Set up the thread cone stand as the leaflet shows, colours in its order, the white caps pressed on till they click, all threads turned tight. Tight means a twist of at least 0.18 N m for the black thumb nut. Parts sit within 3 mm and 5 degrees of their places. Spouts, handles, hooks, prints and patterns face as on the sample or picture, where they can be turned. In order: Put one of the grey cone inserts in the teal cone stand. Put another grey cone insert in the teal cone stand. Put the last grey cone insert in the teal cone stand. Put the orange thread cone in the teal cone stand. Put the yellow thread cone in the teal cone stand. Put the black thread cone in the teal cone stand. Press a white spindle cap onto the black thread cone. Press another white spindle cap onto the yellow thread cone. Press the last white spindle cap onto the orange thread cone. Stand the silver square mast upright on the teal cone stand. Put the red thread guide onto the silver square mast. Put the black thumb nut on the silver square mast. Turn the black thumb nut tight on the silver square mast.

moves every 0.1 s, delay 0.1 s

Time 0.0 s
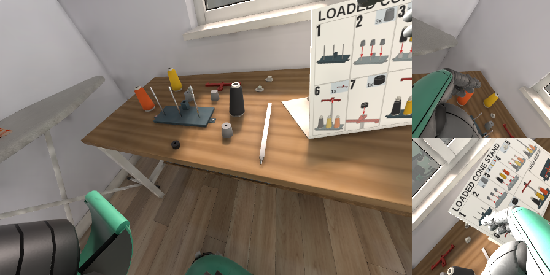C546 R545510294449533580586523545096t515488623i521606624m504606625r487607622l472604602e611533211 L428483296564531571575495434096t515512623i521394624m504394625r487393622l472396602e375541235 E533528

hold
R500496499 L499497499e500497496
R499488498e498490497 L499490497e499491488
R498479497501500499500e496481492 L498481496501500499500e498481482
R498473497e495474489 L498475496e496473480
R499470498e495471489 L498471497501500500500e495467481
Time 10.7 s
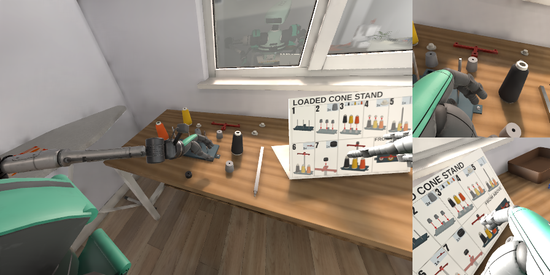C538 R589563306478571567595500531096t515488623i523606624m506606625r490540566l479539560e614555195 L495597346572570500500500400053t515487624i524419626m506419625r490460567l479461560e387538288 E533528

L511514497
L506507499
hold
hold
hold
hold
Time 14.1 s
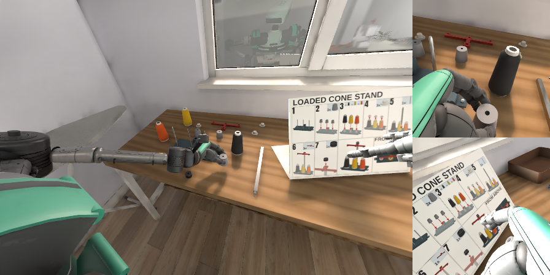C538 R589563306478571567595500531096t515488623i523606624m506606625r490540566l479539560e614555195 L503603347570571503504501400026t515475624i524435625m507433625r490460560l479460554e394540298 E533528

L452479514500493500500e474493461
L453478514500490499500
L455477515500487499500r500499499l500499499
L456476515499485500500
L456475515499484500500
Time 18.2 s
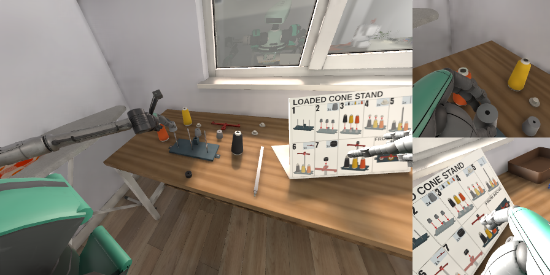C538 R589562306478571567595500531096t515488623i523606624m506606625r490540566l479539560e614555195 L450583383548573549570502428025t516474624i524435625m506433625r490457556l478458551e384535283 E533528

L500536500
L500538500
L500537500
L500533501
L500526501
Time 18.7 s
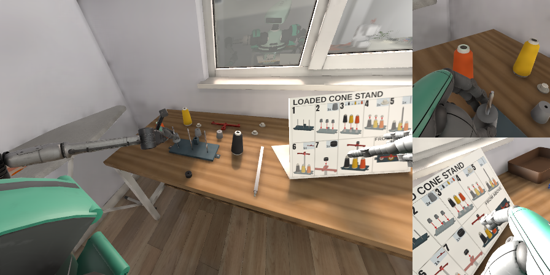C538 R589562306478571567595500531096t515488623i523606624m506606625r490540566l479539560e614555195 L450602383548573549570502428025t516474624i524435625m506433625r490457556l478458551e387537288 E533528

L500519500
L500514500
L500510501
L500505501
hold
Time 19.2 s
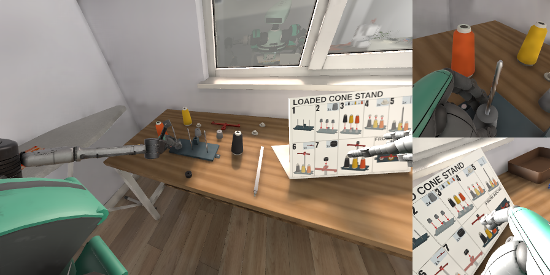C538 R589562306478571567595500531096t515488623i523606624m506606625r490540566l479539560e614555195 L450610383548573549570502428025t516475624i524435625m506434625r490457556l478458551e389538291 E533528

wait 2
L500500500t500489498i499505499m500506498
Lt500499500i500500501m500501500
Lt500501500i500499500m500499500
L500500500t500501500i500498500m500498500
Lt500502499i500498499m500498499
L500499500t500502500i500497500m500497500
L497494497500500501500t500508500i500491500m500492500r500501504l501502502
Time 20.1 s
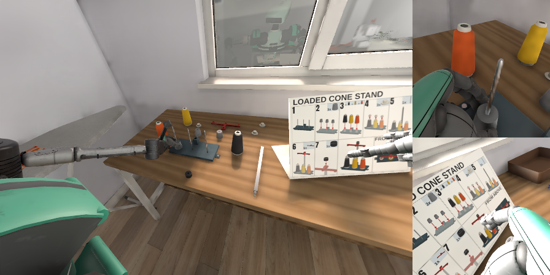C538 R589563306478571567595500531096t515488623i523606624m506606625r490540566l479539560e614555195 L449610383548573548570502429032t516478624i524432625m506431625r490457556l478458551e389538291 E533528

L494487493499499501500t499507500i500490500m500491500l500501503
L490476489498498502500t499505500r500502507l501502506
L488466487496497503500e487495478
L492458491495498504500r500499503l500500503
L500455499495498504500r500500502l500500502
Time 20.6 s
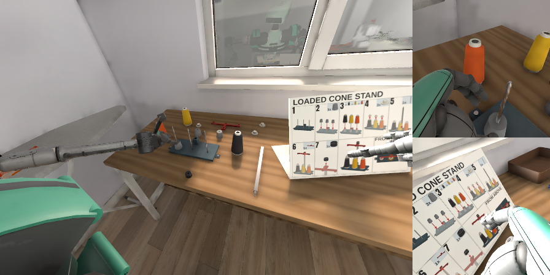C538 R589563306478571567595500531096t515488623i523606624m506606625r490540566l479539560e614555195 L445597379543577547572502431048t515485624i524422625m506422625r490459563l479460557e384536282 E533528

L511456511495498505500r500500502l500500502
L522458521494498505500r500501502
L529466529493497505500
L532477533493496504500r500501501
L532493532495494504500
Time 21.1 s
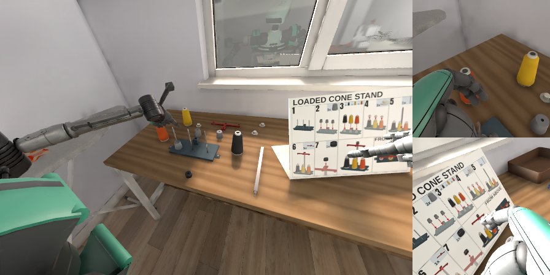C538 R589563306478571567595500531096t515488623i523606624m506606625r490540566l479539560e614555195 L455579389534585539575500434048t515485624i524422625m506422625r490459566l478460559e393537297 E533528

L530508530495492504500
L528523527496491504500
L526532524496490503500e543506531
L520534520497492502500
L514529516498494502500
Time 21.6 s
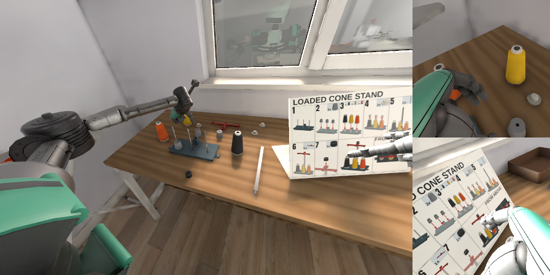C538 R589562306478571567595500531096t515488623i523606624m506606625r490540566l479539560e614555195 L468588401524590536583500445048t515485624i524422625m506422625r490460566l478460559e411539312 E533528

L508522510498496502500
L505514506
L502506503
hold
hold
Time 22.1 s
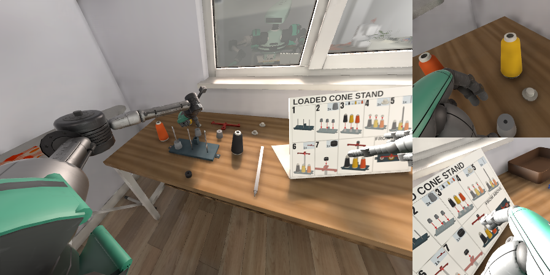C538 R589562306478571567595500531096t515488623i523606624m506606625r490540566l479539560e614555195 L471597405521591535586500449048t515485624i524422625m506422625r490460566l478460559e421542318 E533528

hold
L501506502t500503500i499497500m500497500
L502514504
L504522507
L505525510t500501500i500499500
L506526510
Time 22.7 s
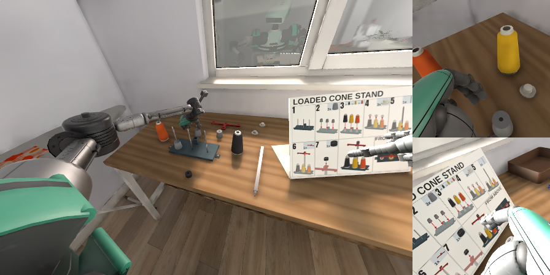C538 R589562306478571567595500531096t515488623i523606624m506606625r490540566l479539560e614555195 L472605408521591535586500449053t515487624i523419625m506419625r490460566l478460559e425545319 E533528

L505524509
L504519507
L503513505e510502502
L502506502
hold
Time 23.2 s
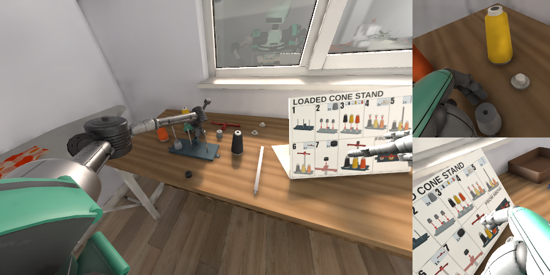C538 R589562306478571567595500531096t515488623i523606624m506606625r490540566l479539560e614555195 L475614412521591536586500449054t515487624i523419625m506419625r490460566l478460559e431548320 E533528

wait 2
Lt500497500i500503500m500502500
Lt500491500i500508500m500508500
Lt500488500i500512500m500512500
Lt500489500i500512500m500512500
Lt500490500m500511500
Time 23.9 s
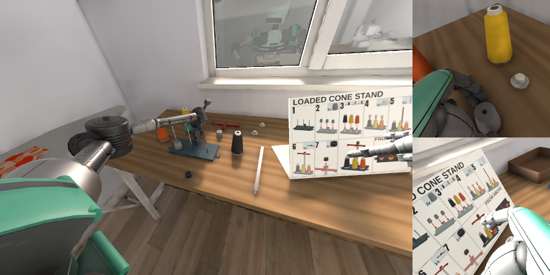C538 R589563306478571567595500531096t515488623i523606624m506606625r490540566l479539560e614555195 L475614411521591536586500449039t515480625i524427625m506426625r490460566l478460559e431548320 E533528

Lt500496499i500503499m500502499
Lt501488497i499506498m500504498r500500497l501500498
Lt502480493i499509497m500507496
L500499500r500500497l501500497
L499493500t502481494i499512497m499510497r500500497
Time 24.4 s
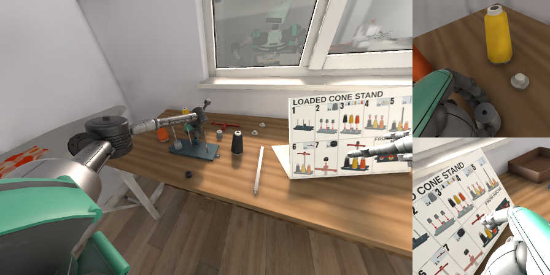C538 R589563306478571567595500531096t515488623i523606624m506606625r490540566l479539560e614555195 L474614411521591536586500449025t515473624i524432625m507433624r490460564l479460557e431548320 E533528

L499485498r500500497l500500498
L498475493r500500497l500500498
L496466488m500509497r500500497l500500498
L493459482500501500500
L491457476t503481495r500499497l500499498
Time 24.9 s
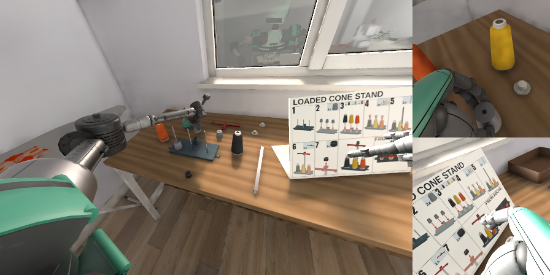C538 R589563306478571567595500531096t515488623i523606624m506606625r490540566l479539560e614555195 L473603408521591536586501449025t515473624i524433625m506433625r490460559l479460554e423543318 E533528

L490456472499501500500
L490457470499502500500
L489459468r500499499l500499498e471485484
L488460466
L487463464
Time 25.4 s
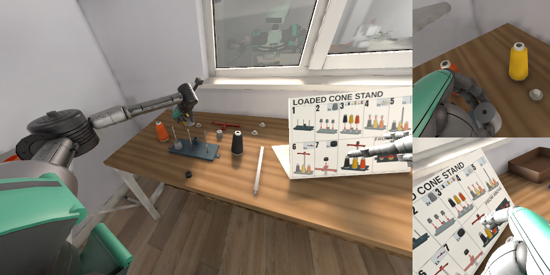C538 R589563306478571567595500531096t515488623i523606624m506606625r490540566l479539560e614555195 L469583395522591535585500447025t515473624i524433625m506433625r490459557l478459552e412538313 E533528

L487467462500499500500r499499499
L487474460
L489484458499498500500
L492496459
L495505464
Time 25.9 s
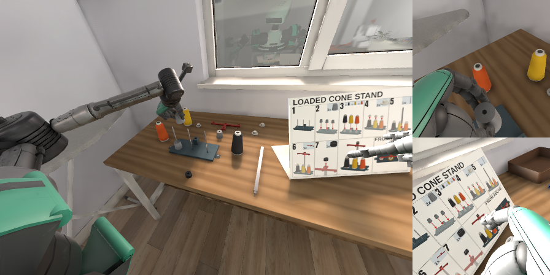C538 R589563306478571567595500531096t515488623i523606624m506606625r490540566l479539560e614555195 L462568373521591536586501448025t515473624i524433625m506433625r490458556l478458551e398535302 E533528

L499512475
L503515486500499500500
L505514497
L505510503
L504505503
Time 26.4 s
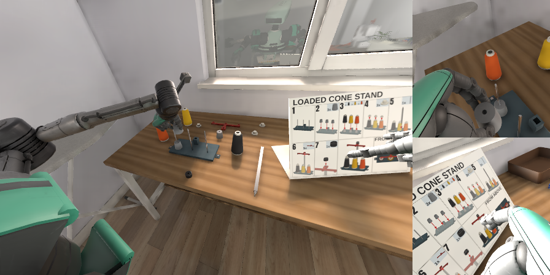C538 R589563306478571567595500531096t515488623i523606624m506606625r490540566l479539560e614555195 L462574365520591536586501449025t515473624i524433625m506433625r490458556l478459551e397536301 E533528

hold
L500500500
hold
L500500501
L503500506499500500500
L507501511t504481494i497512497r500499500
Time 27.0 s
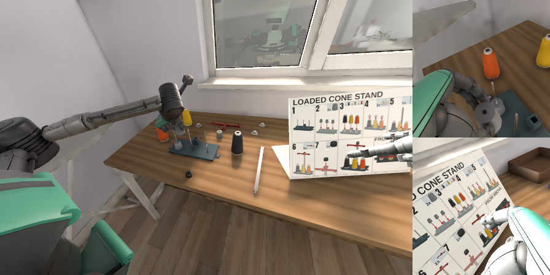C538 R589563306478571567595500531096t515488623i523606624m506606625r490540566l479539560e614555195 L463575365520591536586500449025t515473624i524433625m506433625r490458556l478459551e397536302 E533528

L511503518499500501500
L513504521499500502500
L512503520498500502500
L508502514e513497510
L504502507
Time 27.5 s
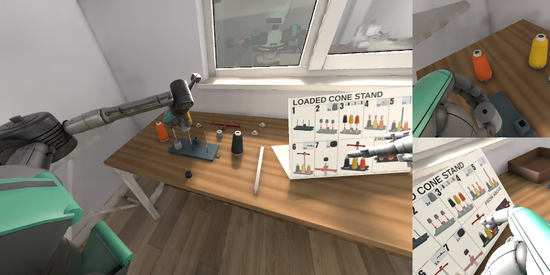C538 R589563306478571567595500531096t515488623i523606624m506606625r490540566l479539560e614555195 L468577374518593533586501449025t516473624i523433626m506434625r490457556l478458551e405536309 E533528

L501502502
L500504500
L500504500
L500505500t501481494m500508497
L500505500
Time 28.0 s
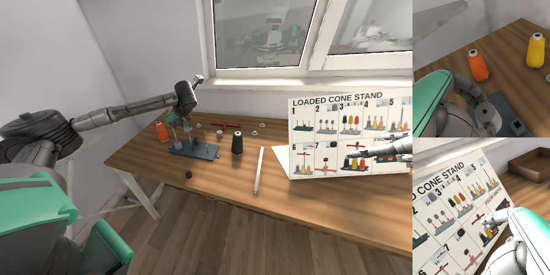C538 R589563306478571567595500531096t515488623i523606624m506606625r490540566l479539560e614555195 L469579376518593533586501449025t516473624i523433626m506434625r490457556l478458551e406537309 E533528

L499505500
L499504500
hold
L500501500
hold
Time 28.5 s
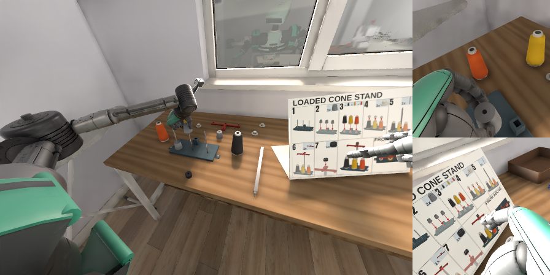C538 R589563306478571567595500531096t515488623i523606624m506606625r490540566l479539560e614555195 L469581376518593533586501449025t515473624i523433626m506434625r490457556l478458551e406537309 E533528

hold
L500505499
L500512499
L500522500
L500530501
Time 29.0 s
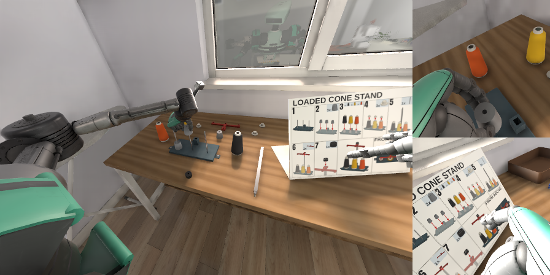C538 R589563306478571567595500531096t515488623i523606624m506606625r490540566l479539560e614555195 L469586376518593533586501449025t515473624i523433626m506434625r490457556l478458551e406538309 E533528

L500536500
L500538500
L500537500
L500533500
L500526500
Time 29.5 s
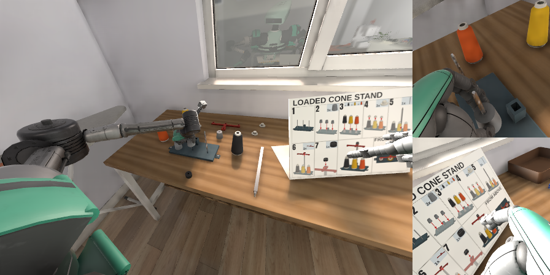C538 R589563306478571567595500531096t515488623i523606624m506606625r490540566l479539560e614555195 L469604376518593533586501449025t515473624i523433626m506434625r490457556l478458551e408543310 E533528

L500519500e502500502
L500513501e502499502
L500509501
L500505500
hold
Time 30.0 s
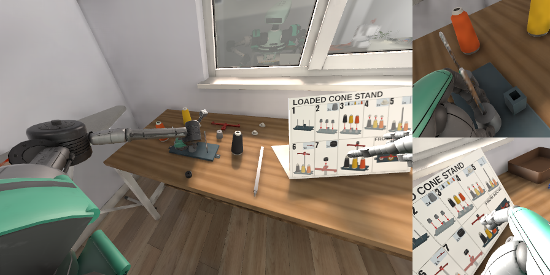C538 R589562306478571567595500531096t515488623i523606624m506606625r490540566l479539560e614555195 L469611376518593533586501449025t514473624i523434625m506434625r490457556l478458551e409543311 E533528

hold
Lt502485496i499509497m500506498
L499500500t501495499i500503499m500502499
Lt500501500i500499500m500499500
Lt500501500i500499500m500498500
L500500500t500501500i499498500m500498500
L500499500500501500500t500502500i500497500m500497500
L499495498t500505500i500494500m500494500r500501501l500501501
L498488496500501500500t500509500i500491500m500491501r500501504
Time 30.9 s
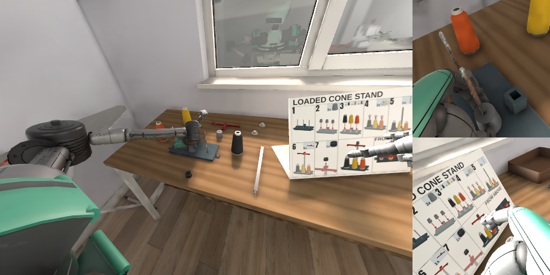C538 R589563306478571567595500531096t515488623i523606624m506606625r490540566l479539560e614555195 L469610375519593533586501449033t514477624i523429625m506430624r490458556l478459551e408543310 E533528

L497476495501502500500t500507500i500493500l501502505
L497467496501504500500r500501507l501501504
L499461501500507500500t501501500i501499500
L504458508500509499500m500499500r500501505l500500502
L512460517500510499500r500500502
